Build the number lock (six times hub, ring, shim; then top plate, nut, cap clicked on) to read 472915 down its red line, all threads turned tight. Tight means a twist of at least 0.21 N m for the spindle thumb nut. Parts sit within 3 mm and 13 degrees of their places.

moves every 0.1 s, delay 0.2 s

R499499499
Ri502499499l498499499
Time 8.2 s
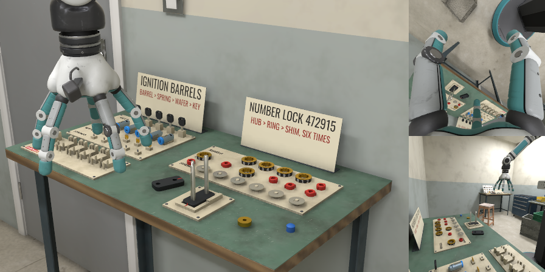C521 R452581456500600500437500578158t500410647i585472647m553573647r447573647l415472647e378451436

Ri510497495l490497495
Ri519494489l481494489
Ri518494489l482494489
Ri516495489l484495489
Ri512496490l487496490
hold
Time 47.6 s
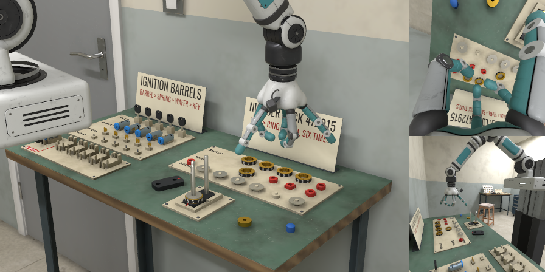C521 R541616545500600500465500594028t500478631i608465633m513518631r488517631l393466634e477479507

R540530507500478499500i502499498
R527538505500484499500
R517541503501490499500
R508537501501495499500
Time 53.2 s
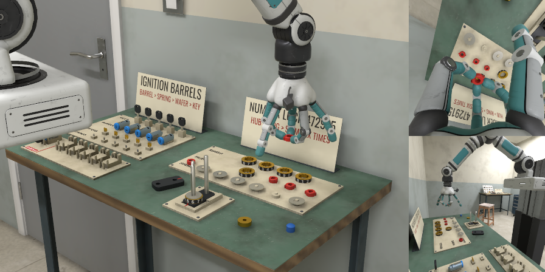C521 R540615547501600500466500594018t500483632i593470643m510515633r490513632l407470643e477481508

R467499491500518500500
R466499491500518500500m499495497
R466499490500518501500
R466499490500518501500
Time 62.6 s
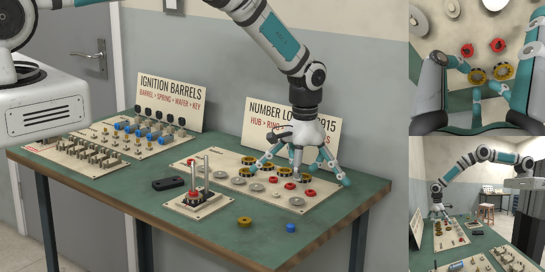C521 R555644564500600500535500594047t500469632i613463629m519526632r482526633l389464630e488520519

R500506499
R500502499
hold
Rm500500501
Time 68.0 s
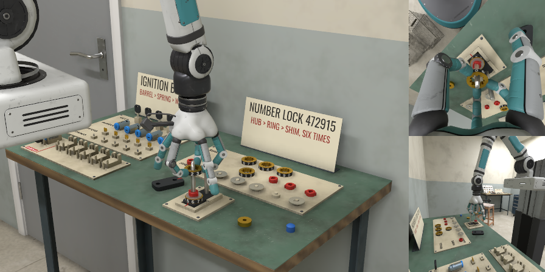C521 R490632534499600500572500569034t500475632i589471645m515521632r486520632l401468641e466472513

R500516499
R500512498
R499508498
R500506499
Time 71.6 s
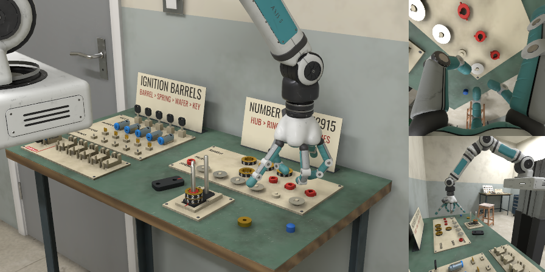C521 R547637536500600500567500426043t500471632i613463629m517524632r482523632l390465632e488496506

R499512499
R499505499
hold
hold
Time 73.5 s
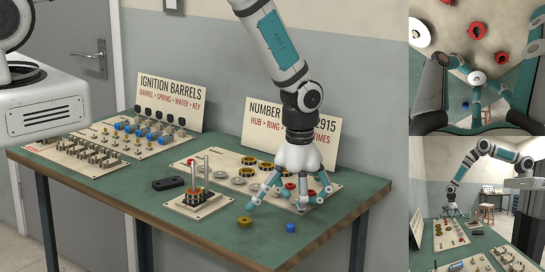C521 R547647533500600500562500422042t500472632i613463629m517524632r483523632l390465632e491503506

Rt500504500r503496500
Rt500500499m500499499r501500499
Rt500502498i497501503m499498498r502498498l499499499
Ri495502505l502501502
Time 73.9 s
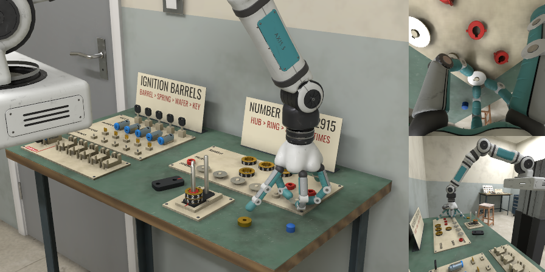C521 R547647533500600500562500422031t500476633i613463629m514519633r486519633l390465632e491503506

Rt500503498i494502505m498497498l504501503
R499496499i494502505r501498499l505502504
R499493499i494502505l505502504
R500491499i494502505l506502504
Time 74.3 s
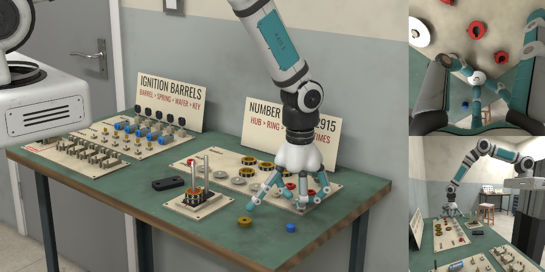C521 R547647533500600500562500422030t500477632i609465633m514519632r487518632l392465634e491503506

R500489499i494502504l506502504
R499487499
R498483499i497501502l505502503
R497472500i495502503l505501503
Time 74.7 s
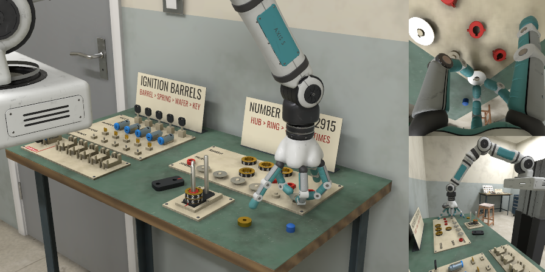C521 R547643533500600500562500422030t500477632i601467639m513518632r487518632l400468639e490499505

R494461500500499500500
R486456500500497500500l504501502
R477457499500496501500i497501501
R467463499500494501500
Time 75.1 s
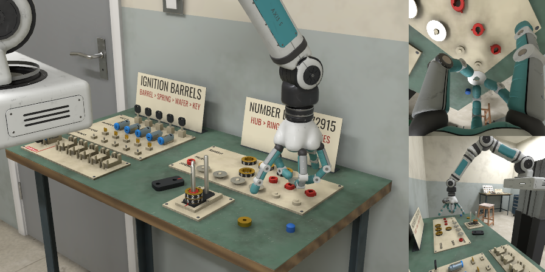C521 R546632533501600500563500422030t500477632i596469642m513518632r487518632l404469642e486491504

R459472500500492500500
R453483501500491500500
R450492500500490501500
R449497500500490501500
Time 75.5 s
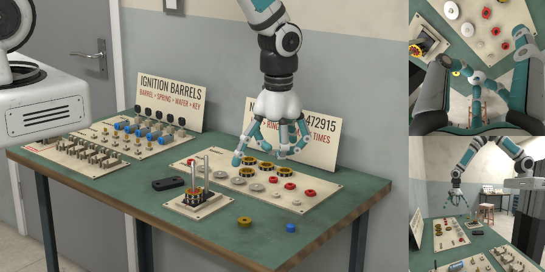C521 R532616533501600500570500428030t500477632i593470643m513518632r487518632l407470643e475474502

R450498500500490501500
R451498499500491501500
R453498499500491500500
R460498500500492500500
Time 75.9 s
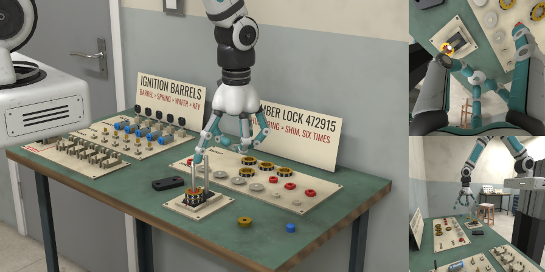C521 R507614534500600500581500441030t500477632i593470643m513518632r487518632l407470643e462463503

R469498500500494501500
R480498499500496501500
R488499498
R494499498500499500500
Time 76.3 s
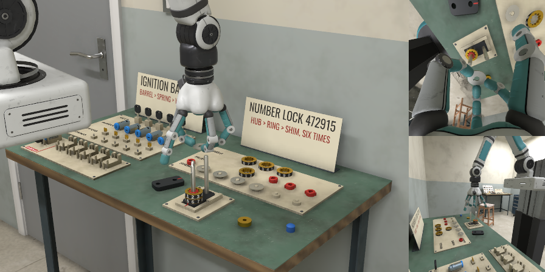C521 R491613534500600500587500450030t500477632i593470643m513518632r487518632l407470643e456460504

hold
R500499499
hold
hold
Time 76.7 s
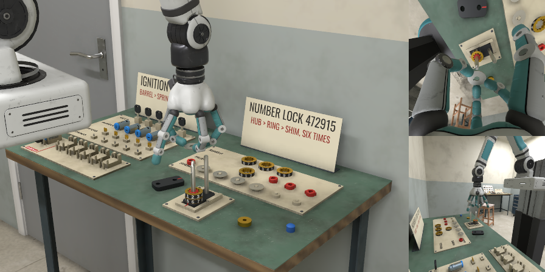C521 R489613534500600500587500451030t500477632i593470643m513518632r487518632l407470643e455459504

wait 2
R500506499
R500513499
R500518499
R500518499
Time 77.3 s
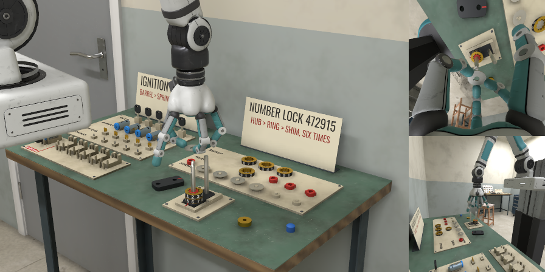C521 R489615534500600500587500451030t500477632i593470643m513518632r487518632l407470643e456460505

R499516498501500500500
R499513498
R500512499
R500514499
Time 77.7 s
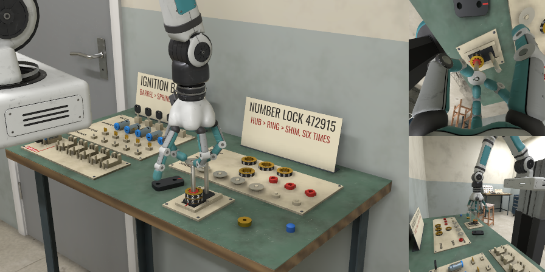C521 R489623534500600500587500451030t500477632i593470643m513518632r487518632l407470643e460465509

R500516499
R500519499
R500522499
R500523499
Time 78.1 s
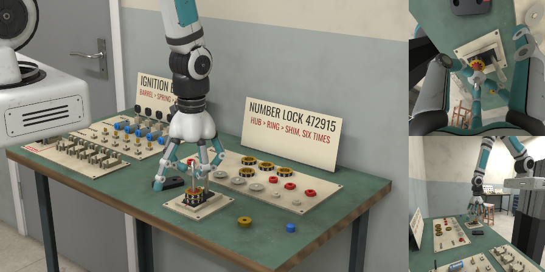C521 R489631534500600500587500451030t500477632i593470643m513518632r486518632l407470643e465472513

R500518499
R500511499
R500505499
hold
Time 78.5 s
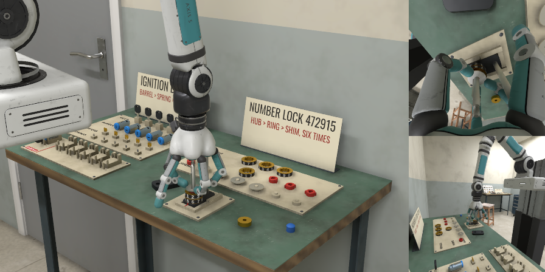C521 R489639534500600500587500451030t500477632i593470643m513518632r486518632l407470643e469477516

hold
R500499499t500502499m499498499r500498499
R500498499t500501500m500499500r500499500
Rt500499500m500501500r500501500
R499498499m501501500r500501500
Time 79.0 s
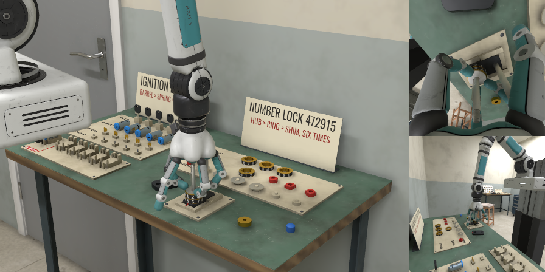C521 R489640534500600500587500451029t500477632i593470643m513518632r486518632l407470643e469479516

R499497499t500499500r500501500
R499496498t500498500i502499499m502502500r498502500l498499499
R500491498t500496500i505498497m503504500r497504500l494498497
R500484499t500495500i510497494r497505500l488496493
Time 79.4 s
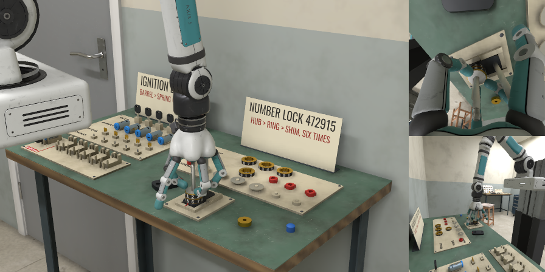C521 R489639534500600500587500451031t500476632i593470643m514519632r486518632l407470643e469478516

R500472499i511496492m503503501l487496491
R500462498i510497493l490497492
R500460498i508497494l492498493
R502465499500499500500t500498500i509497494m499499500r501499500l492498493
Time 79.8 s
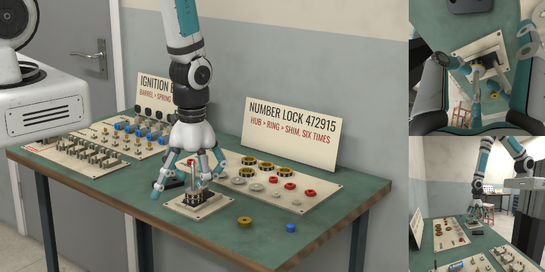C521 R489632534500600500587500451041t500471632i601467638m516523632r483523632l396466637e466472513

R510474501500493500500t500502501m497496500r503497501
R520483502500485500500l495498495
R533491503500475500500r503496500
R543497504499466500500t500504500
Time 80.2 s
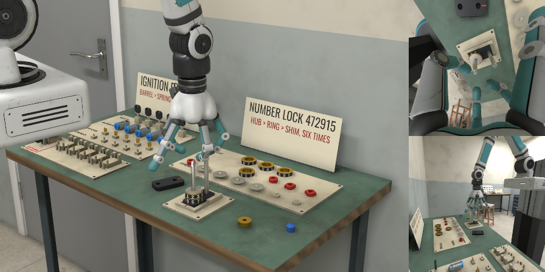C521 R492616535501600501591500458039t500471632i613463629m516521633r484522633l389464631e458462505

R550500505499461500500t500502499m499499499l498499498
R554500506500458500500t500504498i498501502m498497498r502498498l500500499
R556499506500456500500t500502500i501500499m499500500r500500501l497499497
R556499506500455500500t500501500i501500499m499499500r501499500
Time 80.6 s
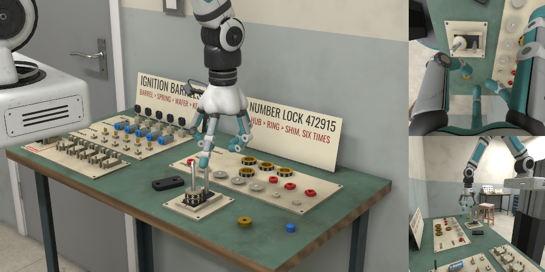C521 R509615537500600500600500501033t500474633i612463630m514519633r486519632l390464632e465466505

R556501506500455499500t500500501m501501501r499501501
R555505506501457499500i502499498l497499498
R548518506501461499500l497499497
R540531504500468499500l497499497
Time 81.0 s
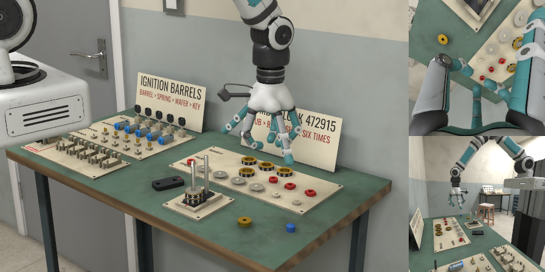C521 R534615540500600500578500563030t500476632i611464631m513518632r487519632l391464632e476477505

R527540503500477499500
R516542502500486499500
R508538500500493499500
R503531500500497499500
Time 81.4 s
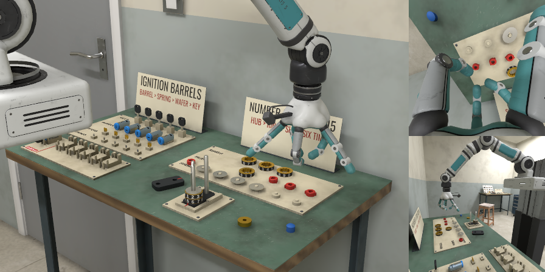C521 R552630542499600500537500593031t500476632i613463629m514519632r486519633l388463629e488499508

R500521500
R499513500
R499505499
hold
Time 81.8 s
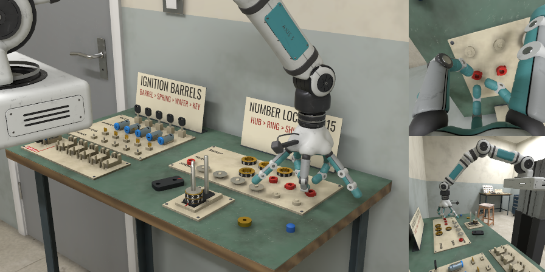C521 R554642543500600500533500594031t500476632i613463629m514519632r486519633l387463629e490507509

hold
hold
hold
R503501502
R506503504
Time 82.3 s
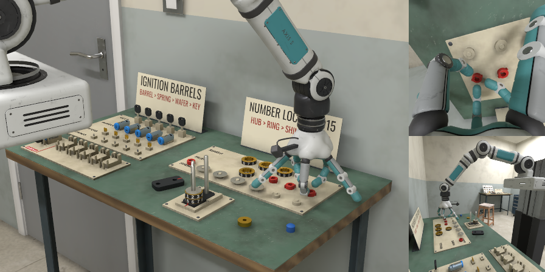C521 R554643543500600500533500594031t500476632i613463629m514519632r486519633l387463629e491508509

R506507503
R504510501501499500500
R501510500
R500506500
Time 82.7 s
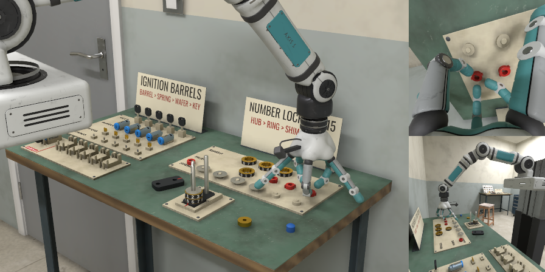C521 R556646544500600500533500594031t500476632i613463629m514519632r486519633l387463629e492513510

hold
R499501499
Rt500501500m499499500r501499500
Rt500505500m497496500r503496500
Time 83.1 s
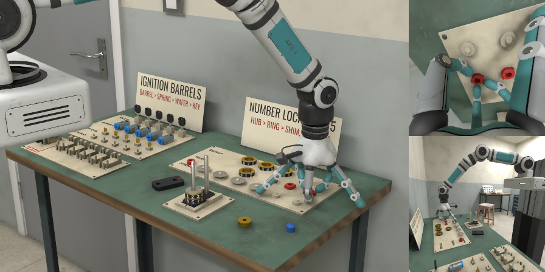C521 R557648544500600501532499595031t500476632i613463629m514519632r486519632l387463629e492514510

Rt500508500m495494500r505493500
Rt500510501m494492501r506491501
Rt500501500m499499500r500499500l501500501
Rt500500498i497501503m499499498r500500498l505502504
Rt500500497i494502505l506502505
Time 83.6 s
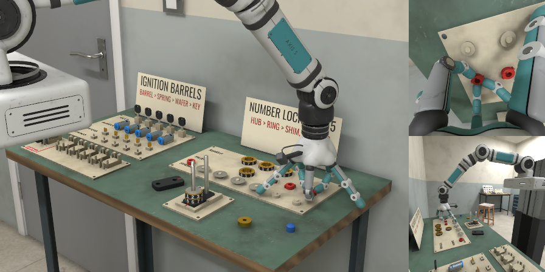C521 R557648545500600501532499595018t500483633i613463629m510514633r490513633l387463629e492514510

R499498499t500504498i492503507m498496498r502497498l506502505
R499494499r502497500l506502505
R499491499i494502505l506502505
R499489498i494502505l506502504
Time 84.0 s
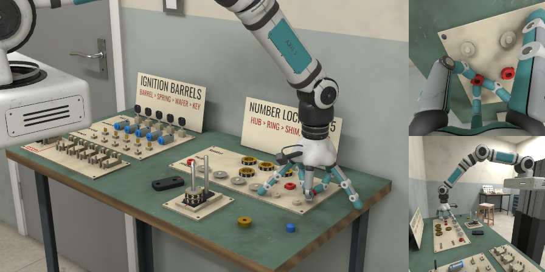C521 R557648544500600500532500595019t500482631i609465633m510514631r490514631l393465634e492514510

R499486499m498496498l506502504
R499483499i497501502l506502504
R497473499i500500499r502498498l506502504
R494461498500501500500
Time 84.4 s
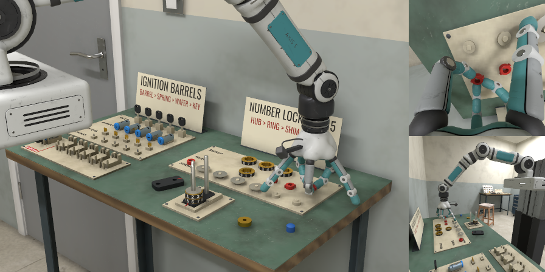C521 R557644544500600501532499595018t500483632i602467638m510514633r490513632l400467639e491510509

R486455497500502500500
R477456496500503500500
R468462494499503501500
R461470493499504501500
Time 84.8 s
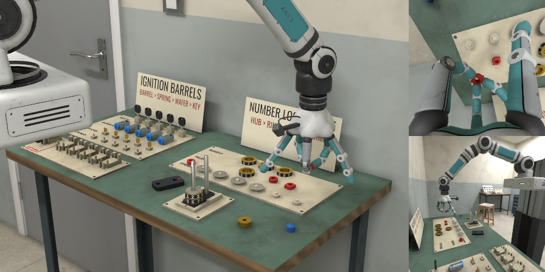C521 R552626544501600501534499594018t500483632i598468641m510514633r491513632l405469643e485491507

R455481493500505500500
R451489492500505500500
R450495491500505501500
R450498492500506501500
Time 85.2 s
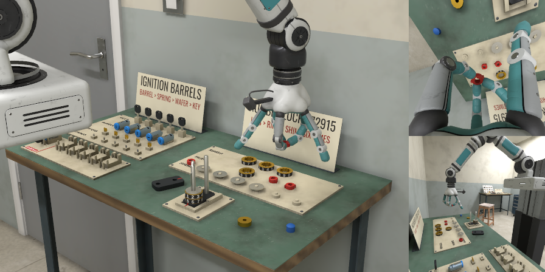C521 R537616541501600500539499592018t500483632i598468641m510514633r491513632l405469643e477478506

R449499491500506501500
R449499491500505501500
R451498491500505501500
R455498492500505500500
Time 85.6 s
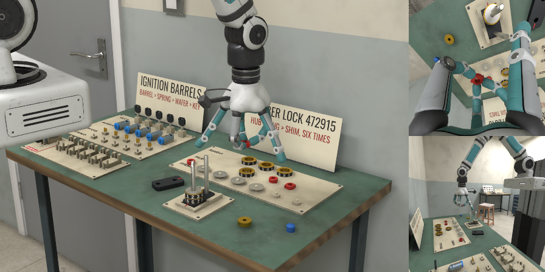C521 R512615538500600500548500588018t500483632i598468641m510514633r491513632l405469643e465466505

R462499493500504500500m499495497r502499499
R469500494500503501500
R479499496500502501500
R488499497
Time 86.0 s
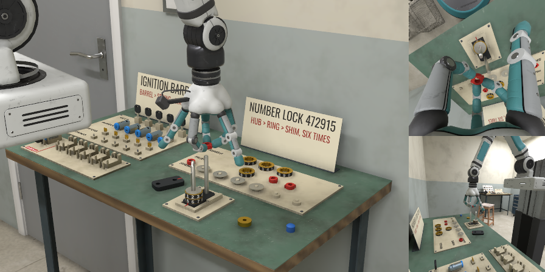C521 R494614535501600500554500584018t500483632i598468641m511514633r491513632l405469643e457461505

R495499498
hold
hold
hold
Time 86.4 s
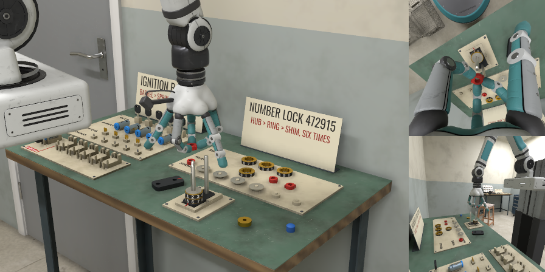C521 R489614534500600500555500584018t500483632i598468641m511513633r491513632l405469643e456460505

hold
R499500498500501500500
hold
R500499499
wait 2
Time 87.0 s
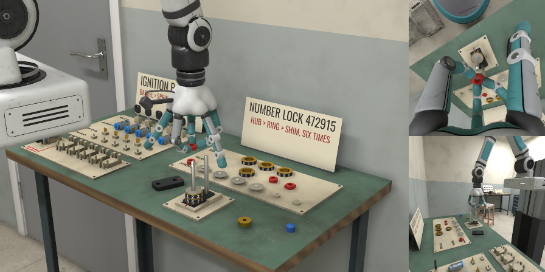C521 R489614534500600500555500583018t500483632i598468641m511513633r491513632l405469643e456460505

R501505499501499500500
R501512499
R501516499500499500500m497496497r500498500
R501516499
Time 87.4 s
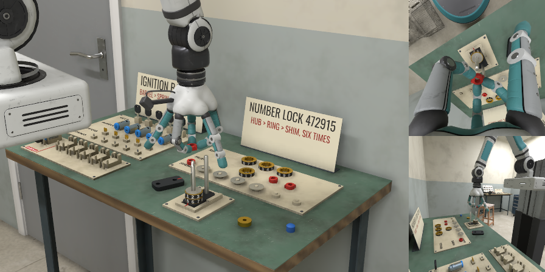C521 R489615534500600500555500584018t500483632i598468641m511513633r491513632l405469643e456461505

R500514499
R500513498
R500512498
R500513498
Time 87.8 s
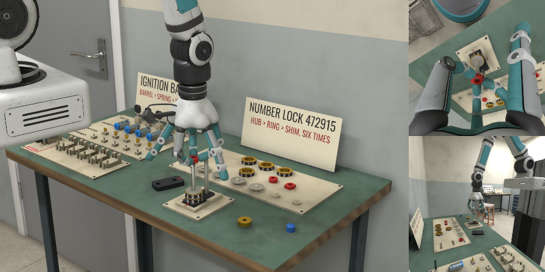C521 R490623534500600500554500584018t500483632i598468641m510514633r490513633l405469643e462466509

R500516499
R500519500
R500521499
R500522499
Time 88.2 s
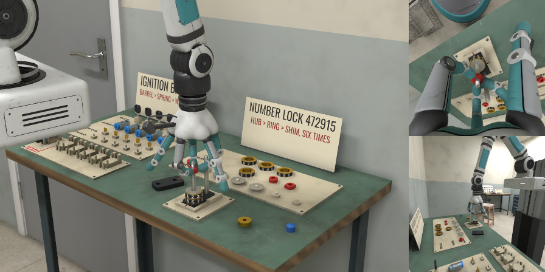C521 R490629534500600500554500584018t500483632i598468641m511513632r490513633l405469643e464470512

R500517499
R500510499
R500504499
hold
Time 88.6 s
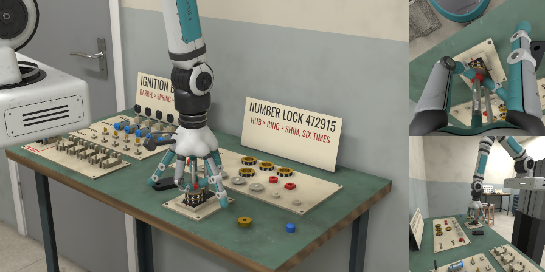C521 R490638534500600500554500584018t500482632i598468641m511513632r490513633l405469643e469478516

hold
Rt500502499i502499499m499498499r501500500
R500499498t500501500i501500500m500499500r501500500
Rt500499500m500501500r500501500
R500499499m500501500r499501500
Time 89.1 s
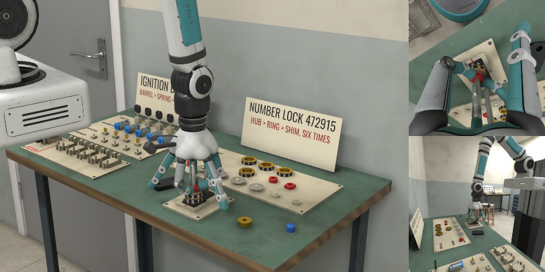C521 R490639534500600500554500584018t500482632i598468642m511513632r491512633l405469643e469478516

R500498499t500499500m501501500
R500496499t500498500i502499499m501501500r498502500l499500499
R500491498t500495500i503499498m503504500r496505500l498499499
R500484498t500494499i509497493r496505500l490497493
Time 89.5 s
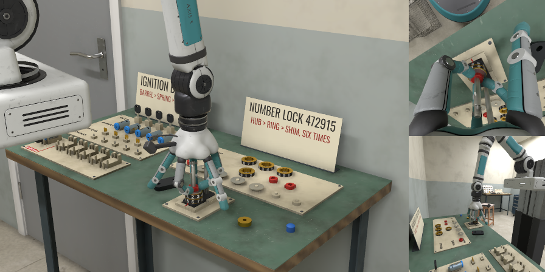C521 R490639534500600500554500584021t500481633i597469642m512515633r490514633l405469643e469478516

R499473499t500497500i510497492l487496491
R499463499i508497494l488496491
R500461499t500501500i509497492m500501500l490497492
R502466500500501500500t500499500m500502500r499502500
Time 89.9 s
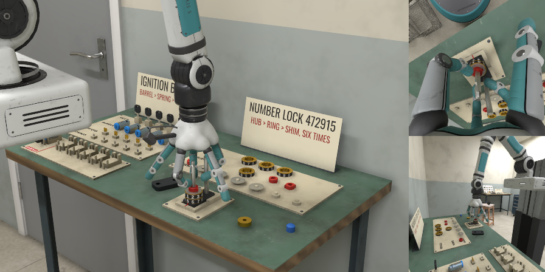C521 R490630534500600500554500584031t500475633i605466636m514518633r486518633l396466636e463469511

R508474505500503500500t500496500i505498496m502505500r497504500l496499496
R516482511500506500500t500493500m504507500r496507500
R525491518500510500500t500494500
R533497524500514500500
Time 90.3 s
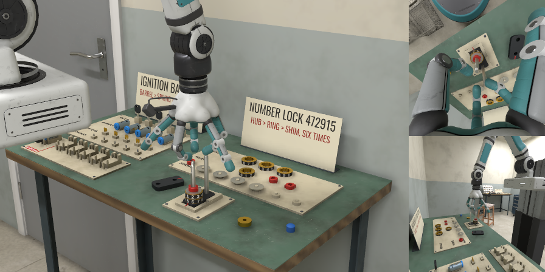C521 R492616536500600500557499582036t500474633i612464630m515521633r485521633l389464630e458462506

R540499530500517500500
R545499534500518500500
R546499536500519500500
R546500536501519500500
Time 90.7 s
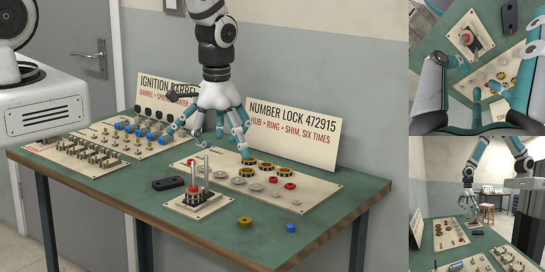C521 R508615548500600500574500568046t500469633i612463629m518525633r482526633l388464629e465470511

R546504535501519500500
R545510533501519499500
R540520529501516499500
R532530524501513499500
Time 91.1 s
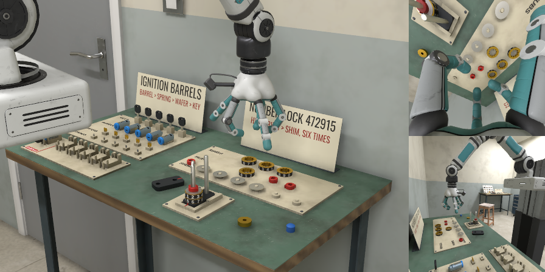C521 R528617564499600500590501544047t500469633i612463629m518526633r482526633l388464629e474485518

R523537517500509499500
R515540511500506499500
R508537505501503499500
R503530501
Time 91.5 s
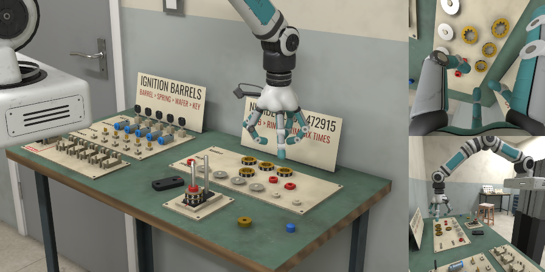C521 R540628573499600499596501528047t500469633i612463629m518526633r482526633l388464629e479501523

R501520500
R500512499
hold
R499500499
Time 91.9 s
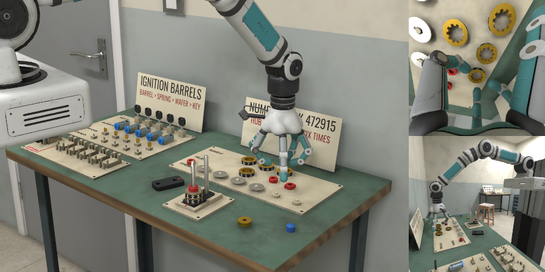C521 R543642575500600500597500525047t500469633i612463629m518526633r482526633l388464629e482515525

hold
hold
hold
R504501496500501500500
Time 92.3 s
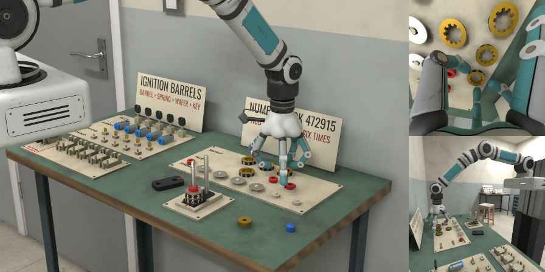C521 R542643575500600500597500525047t500469633i612463629m518526633r482526633l388464629e482515525

R507503495
R506507495
R504510496
R502509497
